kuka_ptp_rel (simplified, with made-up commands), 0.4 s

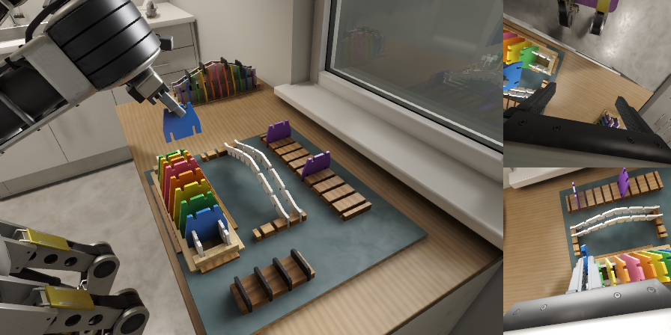R joints 121 34 -109 121 -100 80 99, 444 -120 208, 50 -11 -86, -21 -98 0, 5. L joints 120 32 -93 101 -62 98 -110, 391 104 293, 0 0 -100, 0 100 0, 110. Torso joints 348. Base. Camera 179 -729 528, 48 63 -61, 77 -64 -5

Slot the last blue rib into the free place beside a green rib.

R: PTP_REL {A1 -4.64, A2 -3.92, A3 -3.29, A4 6.45, A5 -7.07, A6 -0.86, A7 12.20}
R: GRIP(0.4)
L: PTP_REL {A1 0.04, A2 0.05, A3 0.02, A4 0.13, A5 0.02, A6 -0.02, A7 0.08}
